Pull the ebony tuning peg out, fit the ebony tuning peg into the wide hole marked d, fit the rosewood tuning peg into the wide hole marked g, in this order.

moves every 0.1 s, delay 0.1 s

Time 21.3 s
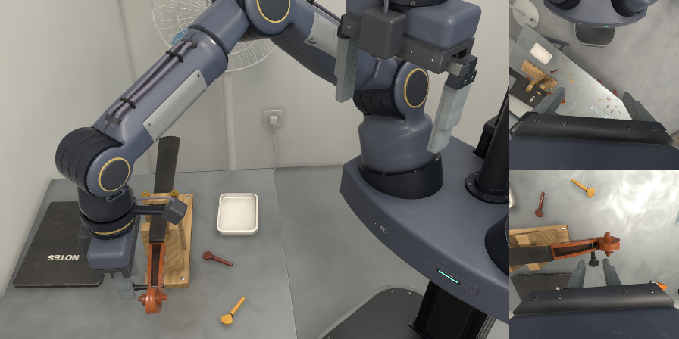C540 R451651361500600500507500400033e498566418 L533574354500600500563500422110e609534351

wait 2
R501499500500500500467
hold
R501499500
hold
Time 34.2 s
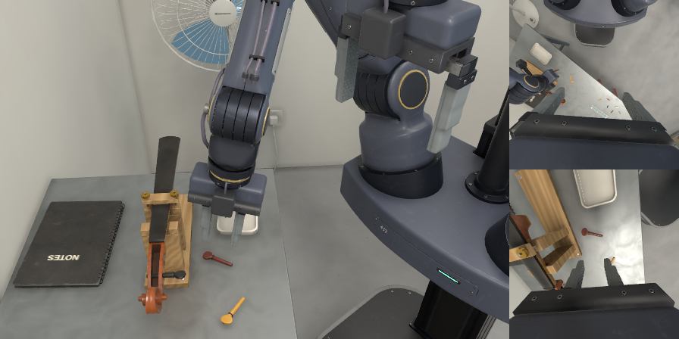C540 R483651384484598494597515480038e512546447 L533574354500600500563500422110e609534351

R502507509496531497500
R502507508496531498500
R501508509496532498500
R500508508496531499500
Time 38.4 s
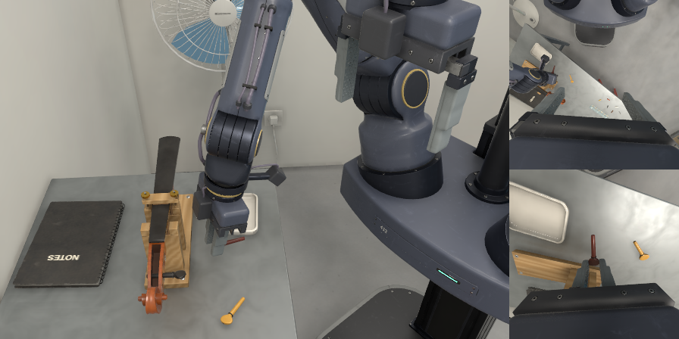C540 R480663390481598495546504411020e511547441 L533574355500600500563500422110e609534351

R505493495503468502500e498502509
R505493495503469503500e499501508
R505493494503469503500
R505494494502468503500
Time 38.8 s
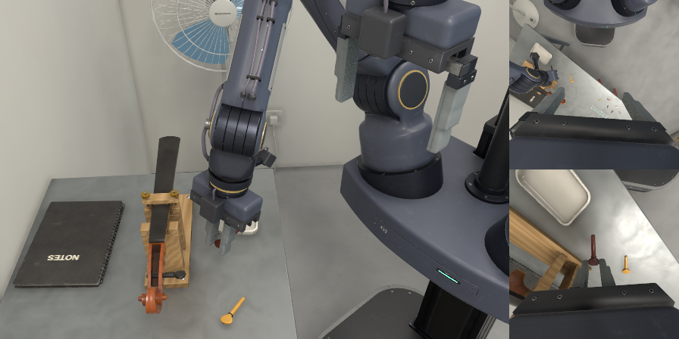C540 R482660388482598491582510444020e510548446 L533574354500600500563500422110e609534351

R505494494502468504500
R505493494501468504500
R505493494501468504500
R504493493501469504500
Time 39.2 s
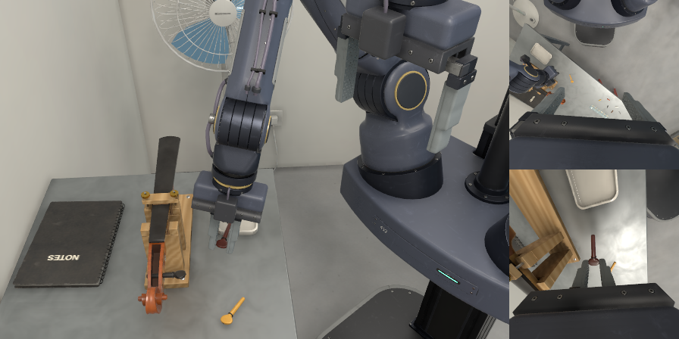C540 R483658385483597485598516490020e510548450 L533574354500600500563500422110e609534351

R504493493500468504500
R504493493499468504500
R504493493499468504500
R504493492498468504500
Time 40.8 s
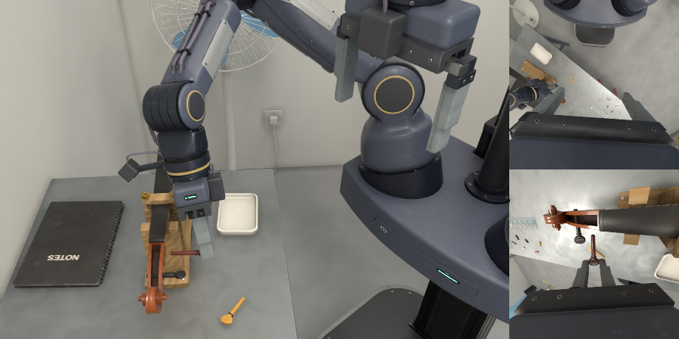C540 R479648374517592465489537592020e492571466 L533574355500600500563500422110e609534351

hold
hold
hold
R501499500
R499499500
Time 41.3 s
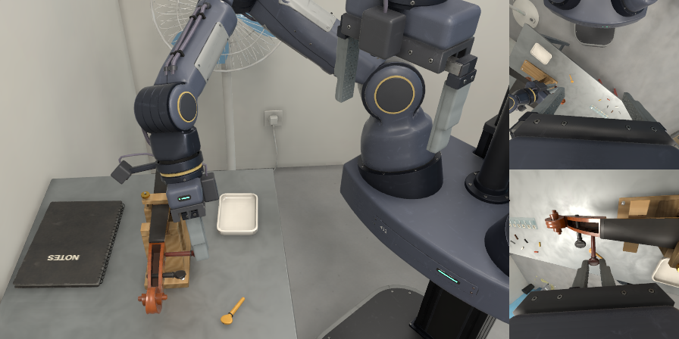C540 R477648373517592465488537592020e491572465 L533574355500600500563500422110e609534351

R498499500
R498500500
R498499500
hold
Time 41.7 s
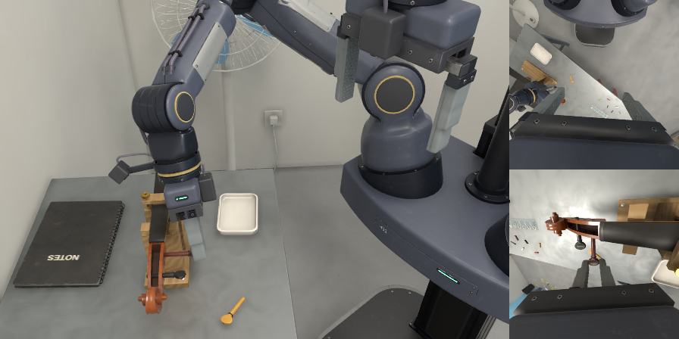C540 R476648373517592465488537592020e491572465 L533574355500600500563500422110e609534351

hold
hold
R498499500
R495499500
R494500500
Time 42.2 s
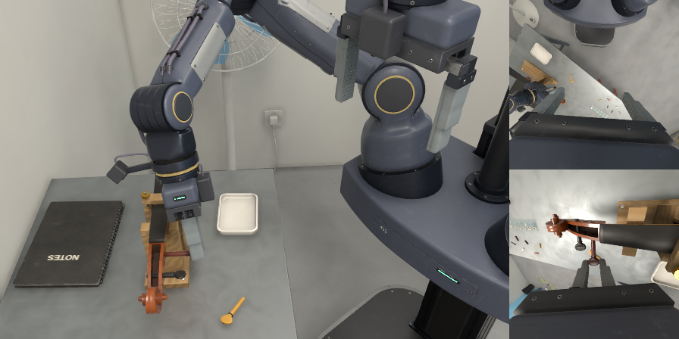C540 R475648374517592465488537592020e490573465 L533574355500600500563500422110e609534351

R495500500
R497499500
R498499500501500500500
R498499500502500500500
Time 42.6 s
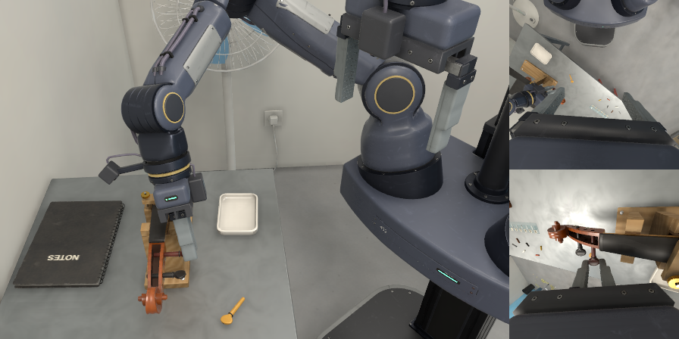C540 R473648373517592465488537592020e490574464 L533574355500600500563500422110e609534351

R498499500503500500500
R497499500506500501500
R496499500508500501500
R496499500509501501500
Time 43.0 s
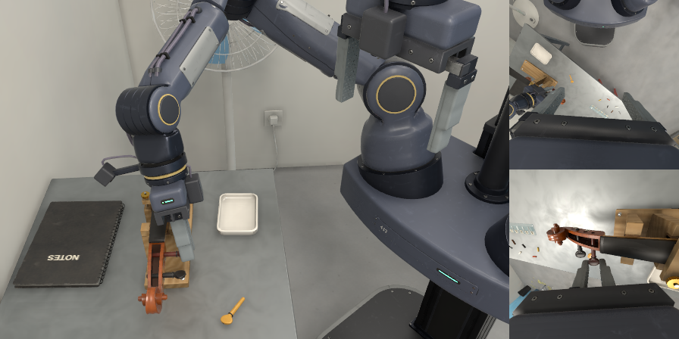C540 R472648373518594471487532594020e489573461 L533574355500600500563500422110e609534351

R495499500511501502500
R495499500512500502500
R495499500512500502500
R495499500512500503500
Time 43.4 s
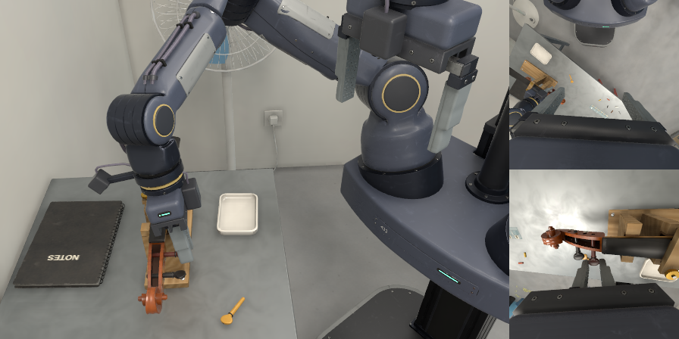C540 R471648373518598487487516598020e488573452 L533574354500600500563500422110e609534351

R495499500512501503500
R495499500513501502500
R496499500513500502500
R498499500512500503500
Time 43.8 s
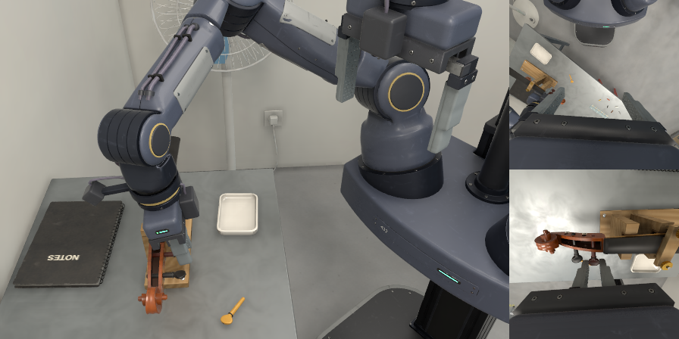C540 R470648374517598506487496599020e488573441 L533574354500600500563500422110e609534351

R498499500511500503500
hold
R499499500502500501500
hold
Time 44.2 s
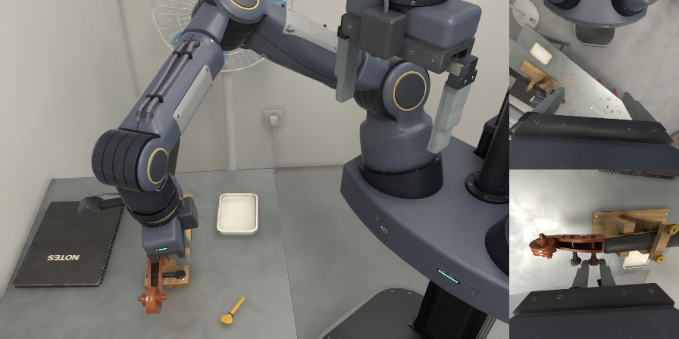C540 R470648374515597521487480597020e488574433 L533574354500600500563500422110e609534351

hold
R499499500496500501500
R500499499493500500500
R499499499490500500500
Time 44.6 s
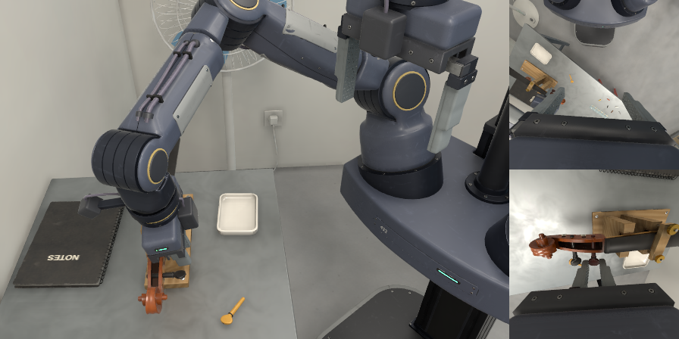C540 R470648374515597520487482597020e488574434 L533574354500600500563500422110e609534351

R499499499487500500500
R499499499485500500500e498500528
R498499499486501500500
R498498499486501500500
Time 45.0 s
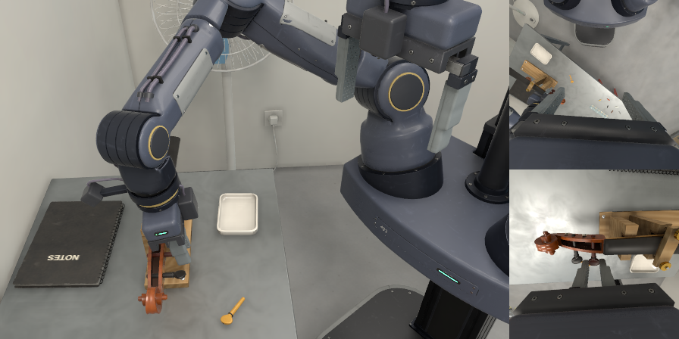C540 R470648374516599503487499599020e488573443 L533574355500600500563500422110e609534351

R498498499486501500500
R498498499486501501500
R499498499486500501500
R499498499486500500500
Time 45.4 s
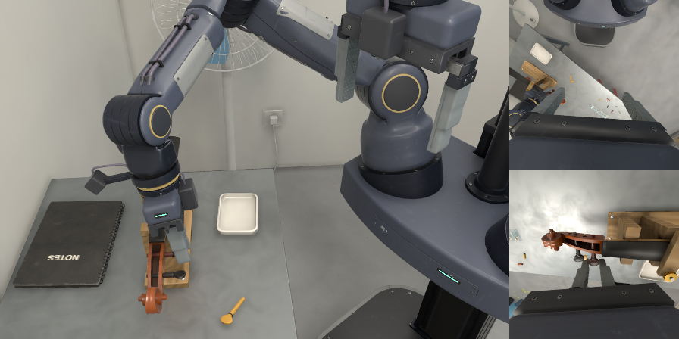C540 R470648373517597483487519597020e488573454 L533574355500600500563500422110e609534351

R499498499486501500500
R499498499491501501500
hold
hold
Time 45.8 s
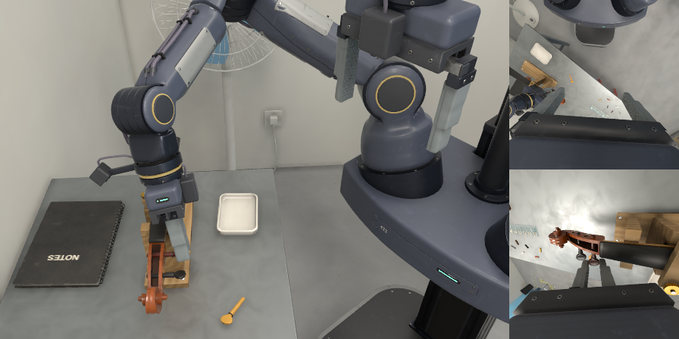C540 R470648373518592466487536592020e489575463 L533574355500600500563500422110e609534351

R500498500
R501499500
R502499500
R503499500
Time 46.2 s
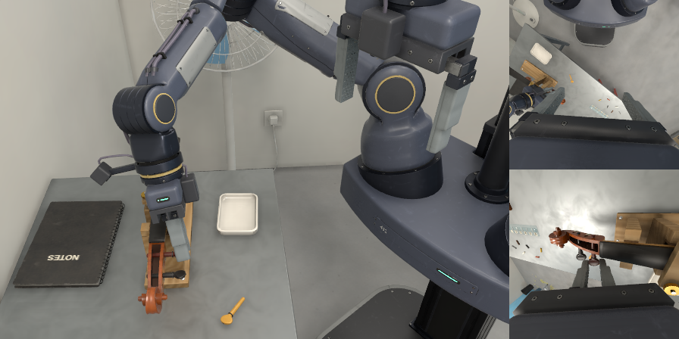C540 R470648373518592466487536592020e489575463 L533574355500600500563500422110e609534351

hold
hold
hold
R502499500500500499512
hold
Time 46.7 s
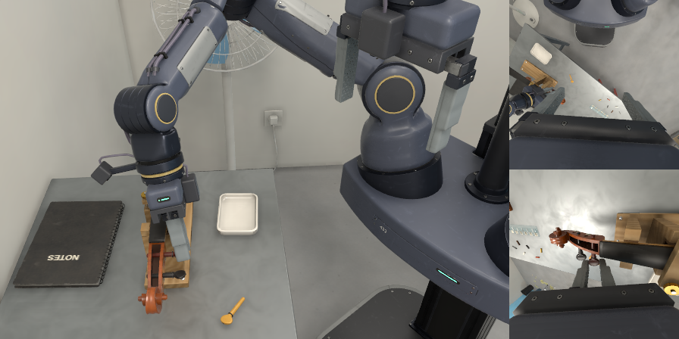C540 R470648373517592466487536592020e489574464 L533574355500600500563500422110e609534351

hold
hold
hold
hold
R504490503
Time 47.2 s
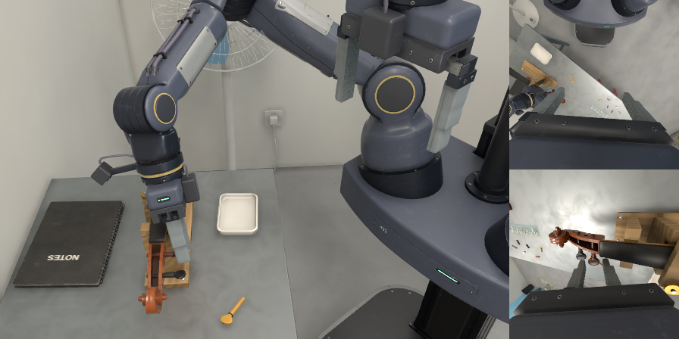C540 R470648373518592466488537592032e489575464 L533574355500600500563500422110e609534351

R507481507500500500503
R508476508501500501500
R510474509504500502521
R517471515510500505500
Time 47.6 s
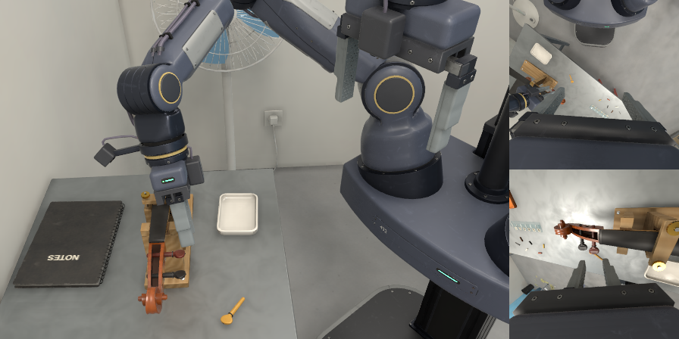C540 R473640376517593467488535593032e492570466 L533574355500600500563500422110e609534351

R526467523515499508521
R531469528518499509500
R532472529519500509500
R525478523514500507500
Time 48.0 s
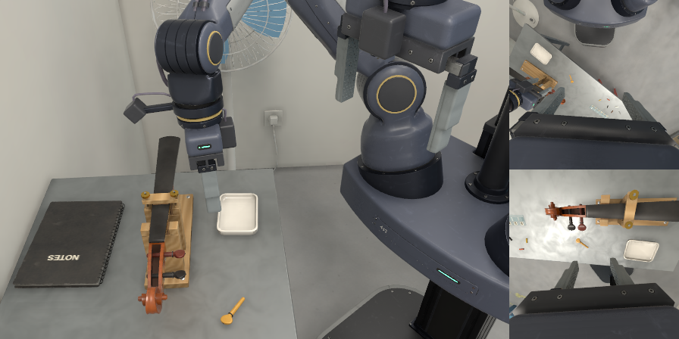C540 R483627387505599489484512598060e504555465 L533574355500600500563500422110e609534351

R517485515508500504500
R509492508504500502500
R504497502
hold
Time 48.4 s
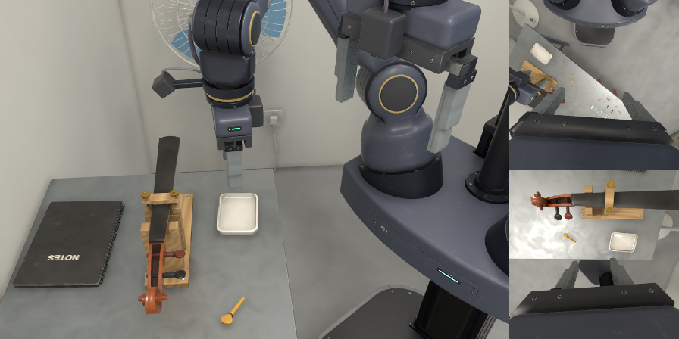C540 R489622392499600500484500599060e514548465 L533574355500600500563500422110e609534351

hold
hold
hold
hold
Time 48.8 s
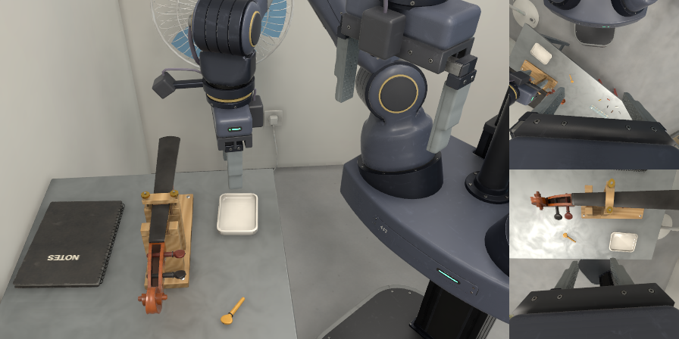C540 R489622392499600500484500599060e514548465 L533574355500600500563500422110e609534351

hold
hold
hold
hold
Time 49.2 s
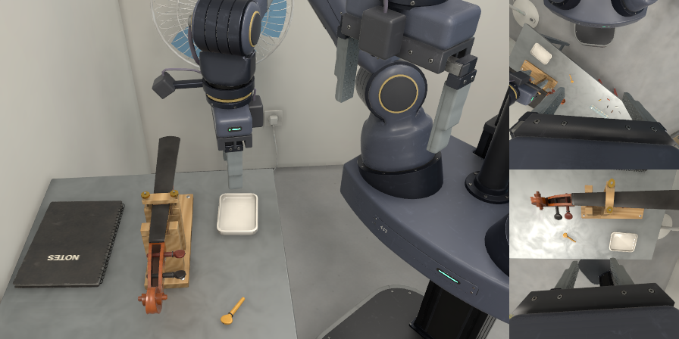C540 R489622392499600500484500599060e514548465 L533574355500600500563500422110e609534351

done
